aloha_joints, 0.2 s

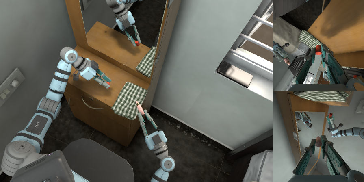R joints 5 5 101 99 -55 -85, 449 -44 132, 52 83 22, -83 55 -10, 17. L joints 46 20 75 60 -108 -30, 511 191 94, 16 -65 -74, 72 59 -36, 17. Torso joints 161. Camera 72 -158 1226, 38 16 -91, 50 -87 5
[0.810, 0.343, 1.306, 1.049, -1.893, -0.517, 0.14, 0.084, 0.082, 1.766, 1.735, -0.962, -1.482, 0.14, 0.161]

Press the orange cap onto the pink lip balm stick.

[0.841, 0.321, 1.192, 1.150, -1.870, -0.467, 0.00, 0.079, 0.076, 1.762, 1.744, -0.955, -1.502, 0.00, 0.161]
